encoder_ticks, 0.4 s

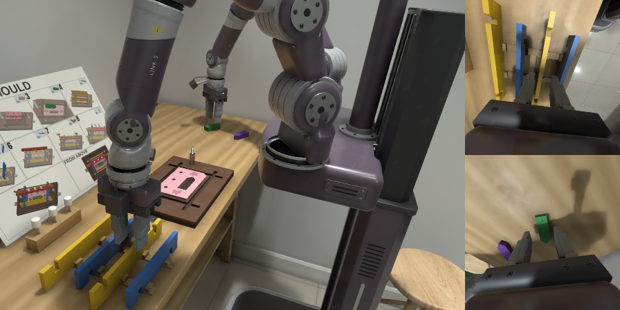R joints 25 38 26 87 0 30 99, 438 -367 51, -1 0 -100, 83 -56 -1, 46. L joints 39 21 30 113 0 15 51, 302 386 75, 1 1 -100, -100 1 -1, 32. Torso joints 685. Base. Camera 5 811 494, 25 -87 -43, -94 -32 9
2336,2478,2344,3033,2046,2391,3176,46,2494,2284,2393,3334,2046,2222,2624,32,685,0,0,2048

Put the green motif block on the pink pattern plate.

2339,2521,2352,3007,2045,2366,3168,46,2494,2284,2393,3334,2047,2222,2623,32,685,0,0,2048
